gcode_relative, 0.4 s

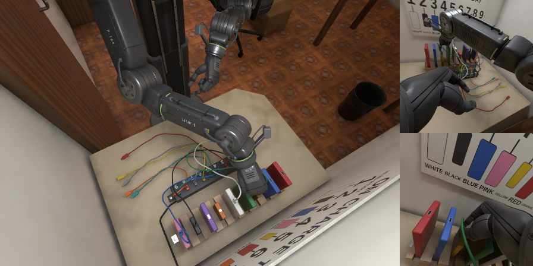R 667 -127 154, 17 27 -95, 94 -35 7, 0, tips 13 33 105, 13 50 107, 5 38 53, -9 36 47, -19 36 42. L 314 -115 204, -19 -72 -66, -98 16 10, 10, tips 13 -23 104, 13 -56 105, 5 -36 62, -8 -34 55, -18 -33 50. Base. Camera 671 -340 759, -35 25 -90, 57 82 1

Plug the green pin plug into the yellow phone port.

T1 G91 G1 X-0.8 Y-6.2 Z-1.3 A-5.1 B1.6 C-0.9 S0.0
T2 G91 G1 X0.0 Y0.0 Z0.0 A0.0 B0.0 C0.0 S10.4
